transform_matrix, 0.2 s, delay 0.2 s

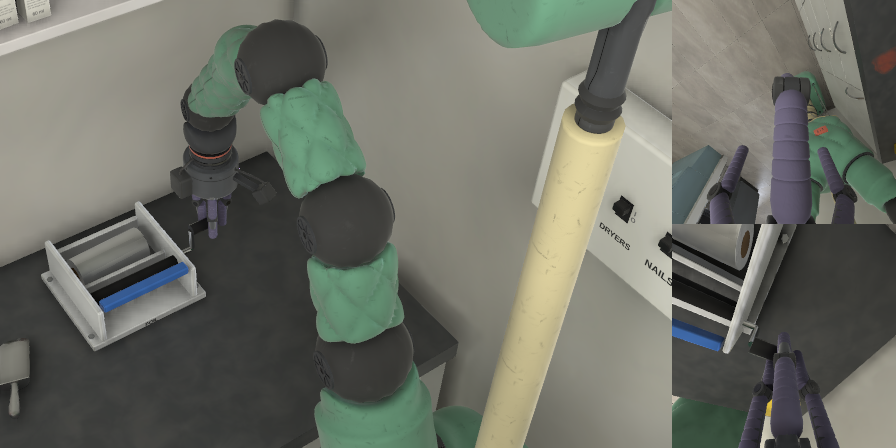R -24 -645 101, 0 -2 -100, -48 -88 2, 22. L 495 -13 337, 0 0 -100, 0 -100 0, 102. Camera 565 419 1334, -44 -55 -71, -82 57 6
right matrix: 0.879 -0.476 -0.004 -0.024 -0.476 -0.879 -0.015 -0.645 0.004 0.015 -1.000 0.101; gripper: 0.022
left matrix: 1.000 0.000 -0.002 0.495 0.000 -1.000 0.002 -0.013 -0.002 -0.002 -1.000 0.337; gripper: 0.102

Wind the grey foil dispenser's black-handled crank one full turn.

right matrix: 0.880 -0.475 -0.003 -0.019 -0.475 -0.880 0.000 -0.640 -0.002 0.001 -1.000 0.129; gripper: 0.035
left matrix: 1.000 0.000 -0.001 0.495 0.000 -1.000 0.001 -0.013 -0.001 -0.001 -1.000 0.337
